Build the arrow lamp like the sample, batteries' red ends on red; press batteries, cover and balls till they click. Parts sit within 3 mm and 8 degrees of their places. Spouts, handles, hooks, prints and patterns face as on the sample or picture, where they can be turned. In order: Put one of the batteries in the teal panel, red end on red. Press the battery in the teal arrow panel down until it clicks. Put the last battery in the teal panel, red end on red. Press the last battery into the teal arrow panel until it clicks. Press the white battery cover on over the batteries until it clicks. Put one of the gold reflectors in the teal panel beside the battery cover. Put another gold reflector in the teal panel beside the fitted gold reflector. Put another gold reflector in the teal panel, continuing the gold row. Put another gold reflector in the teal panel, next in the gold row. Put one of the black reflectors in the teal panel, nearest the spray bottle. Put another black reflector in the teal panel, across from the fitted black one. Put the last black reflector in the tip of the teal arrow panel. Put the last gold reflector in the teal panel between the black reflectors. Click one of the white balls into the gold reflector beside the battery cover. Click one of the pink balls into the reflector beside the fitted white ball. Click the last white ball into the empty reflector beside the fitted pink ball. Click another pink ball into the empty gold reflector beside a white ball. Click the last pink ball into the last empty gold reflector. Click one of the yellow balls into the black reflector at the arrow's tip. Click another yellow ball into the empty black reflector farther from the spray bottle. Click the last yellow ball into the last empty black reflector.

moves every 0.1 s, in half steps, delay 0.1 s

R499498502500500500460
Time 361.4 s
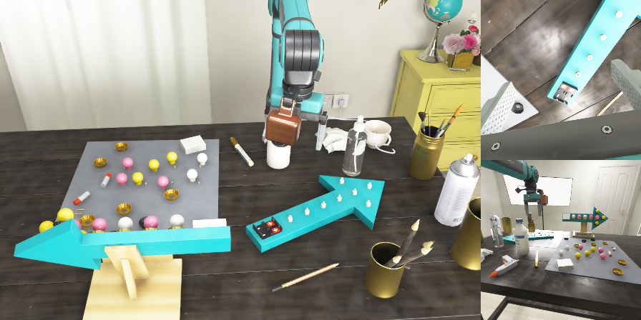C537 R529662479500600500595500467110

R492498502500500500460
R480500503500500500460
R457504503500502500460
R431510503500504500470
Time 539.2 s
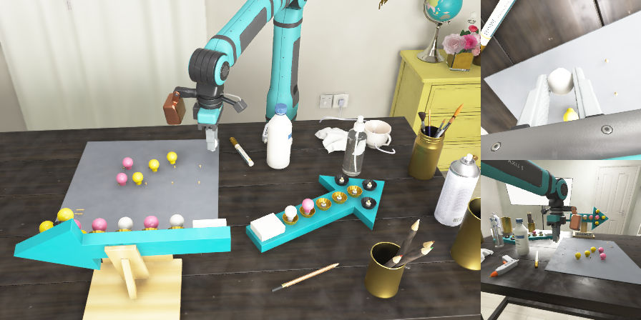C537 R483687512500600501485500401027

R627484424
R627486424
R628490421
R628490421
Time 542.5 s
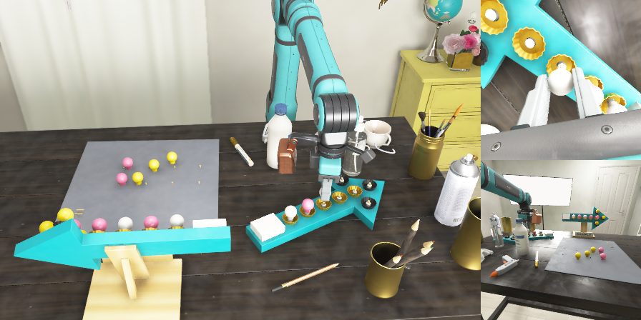C537 R550695469500600500485500401027

R499510502
R499508502498500500492
R499508504
R499508502
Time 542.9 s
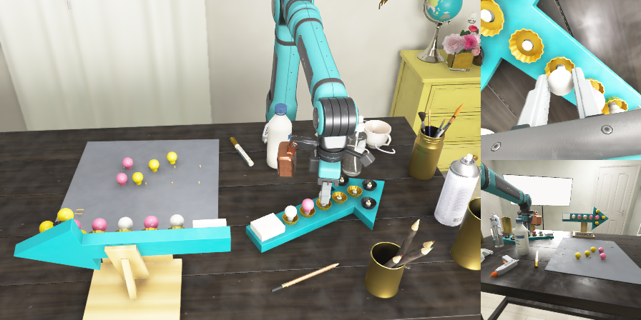C537 R550697469500600500485500401027

R499508502
R499508502500500500504
R499510502
R499510502
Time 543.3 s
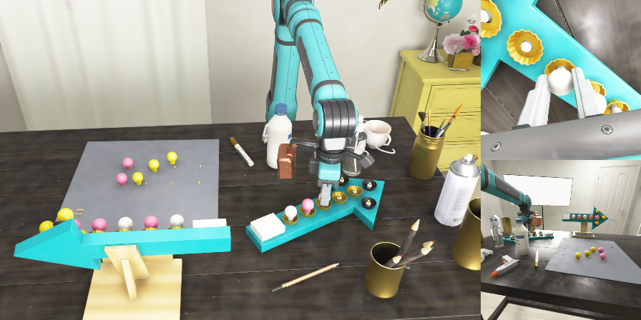C537 R550698469500600499485499401027

R499510502
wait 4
R499502502
R499498502500500500510
R499496502500500500509
hold
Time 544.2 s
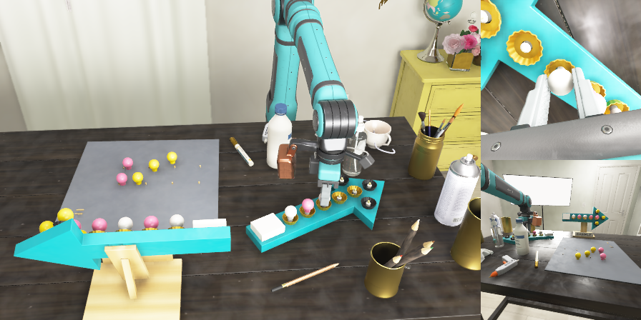C537 R550698469500600500485500401037

hold
hold
hold
R500484502
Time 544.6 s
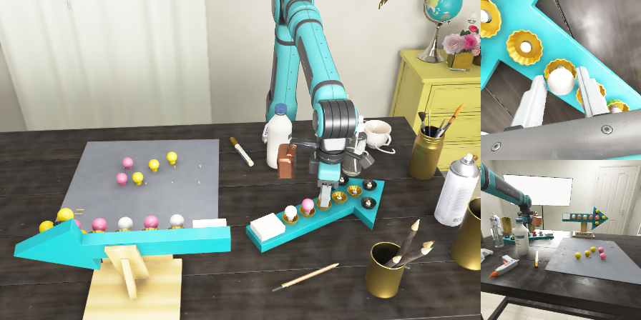C537 R550698469500600500485500401036

R499470502
R491446506
R476430510
R442430523
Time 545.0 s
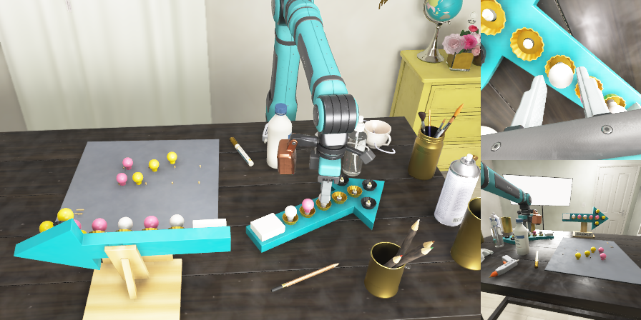C537 R549692470500600500485500401036

R406442535500500500504
R375464545
R362480550
R356490551
